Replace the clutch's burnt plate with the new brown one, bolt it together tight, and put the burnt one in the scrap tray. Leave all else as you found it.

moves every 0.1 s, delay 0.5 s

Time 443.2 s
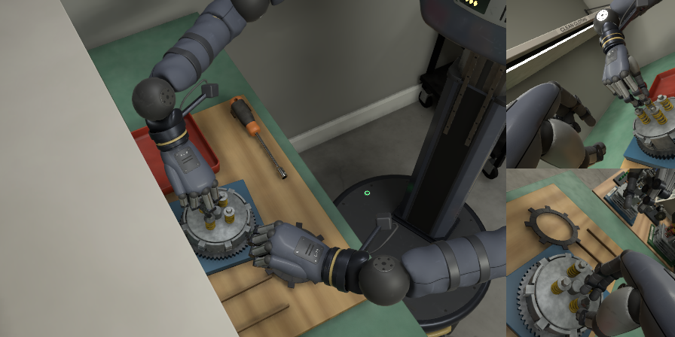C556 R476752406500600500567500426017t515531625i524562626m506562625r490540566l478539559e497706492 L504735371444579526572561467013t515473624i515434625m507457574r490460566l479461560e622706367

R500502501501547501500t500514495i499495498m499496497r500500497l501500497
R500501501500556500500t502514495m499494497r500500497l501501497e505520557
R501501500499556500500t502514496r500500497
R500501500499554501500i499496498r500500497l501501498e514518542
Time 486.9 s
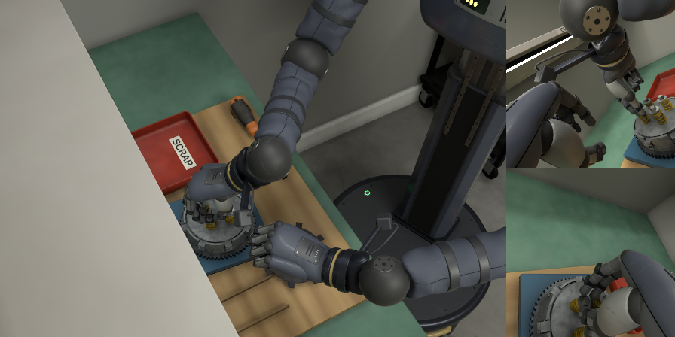C556 R480753397500600500403500522013t513534624i524561625m506563626r490543556l478542551e526724467 L504735371444579526572561467013t515473624i515434625m507457574r490460566l479461560e622706367

R500499501500440499500r500499503l501498504
R500499500499442500500t501499500r500498504l501499504
R500500499499444499500l501500504
R499499499499447499500
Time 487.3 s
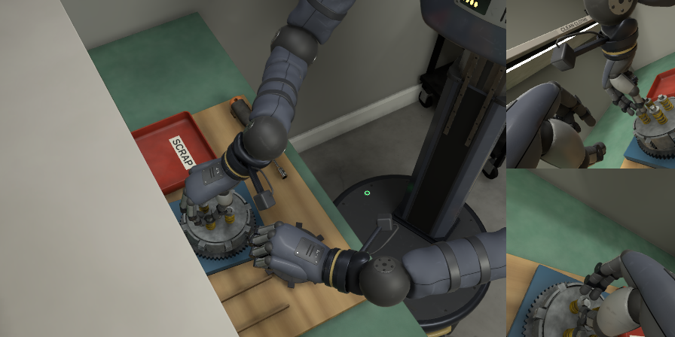C556 R480752397500600501404500473014t513533624i524562625m506563626r490542557l478541551e521725478 L504735371444579526571562467013t515473624i515434625m507457574r490460566l479461560e622706367

R499498500499448499500r500500502
R499499500499449499500r500501501
R499499499499449499500r500501501
R500499499499448499500r500501501
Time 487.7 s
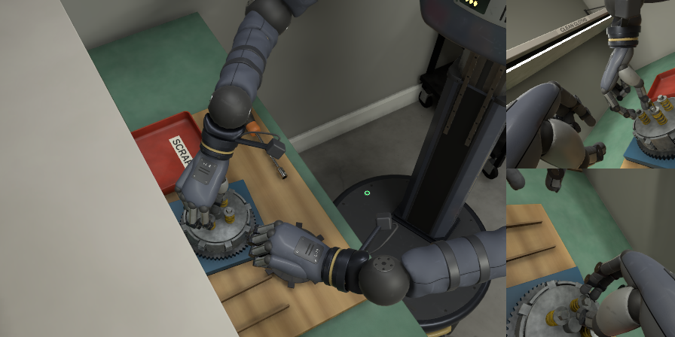C556 R480752397500600501458501409017t515531625i524562625m506563626r490540563l479539557e508718495 L504735371444579526572561467013t515473624i515434625m507457574r490460566l479461560e622706367

R501499499499444500500
R500500499500445500500t500505500i500495500m500494500
R500501499500456500500
R500501500500475500500t500505500i500495500m500494500
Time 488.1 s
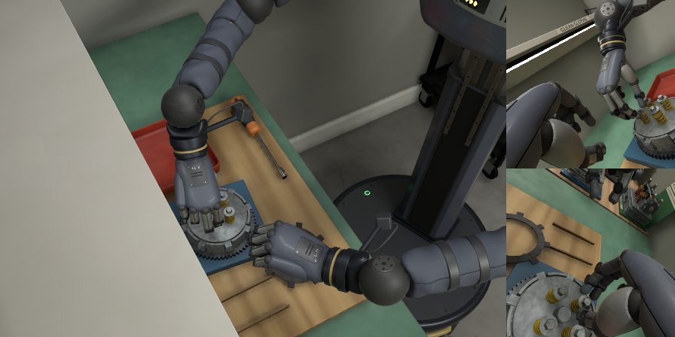C556 R480752397500600501532501405017t515531624i524562625m506563626r490540565l479539559e499708493 L504735371444579526572561467013t515473624i515434625m507457574r490460566l479461560e622706367

R501501501500501500500t500502499i500499500m500499499
R500502501500525501500t500507498i499498499m500498498r500500499l500500499
R500502501501545501500t501513495i499496498m500496497r500500497l500500497e497522551
R500502501500556500500t502514495i499495498m500494497
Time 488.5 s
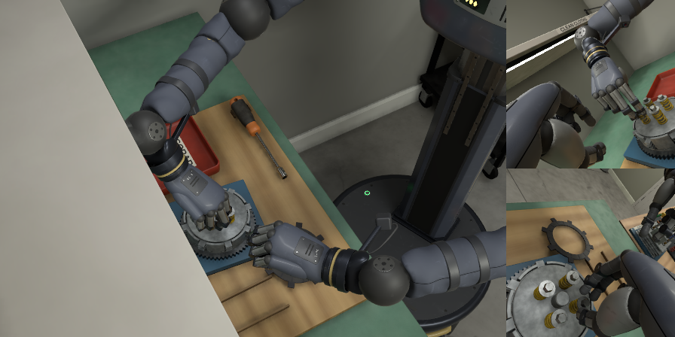C556 R480752397500600500589500454012t515533625i524560625m506560626r490540566l479539559e496700474 L504735371444579526572561467013t515473624i515434625m507457574r490460566l479461560e622706367

R502501500500559500500t502514495r500500497e512531551
R502501500499558500500t502513496r500500497l501501498e529542534
R501501500499558500500m499492497l501501498e535540522
R501501500500558500500r500500497l501501498
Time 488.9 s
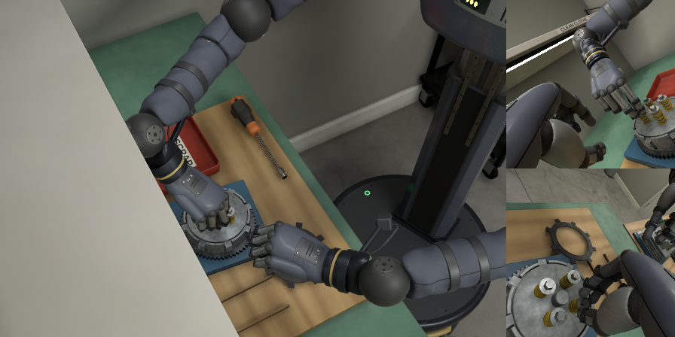C556 R480753397500600500583500445008t514534624i523557625m506558625r490540565l479539559e497699472 L504735371444579526572561467013t515473624i515434625m507457574r490460566l479461560e622706367

R501502500500559500500l500500498e532527500
R501502500500560500500r500501497l500500498
R500502500500562500500
R500502500500563501500t506512497i499496499r500501498l500501498
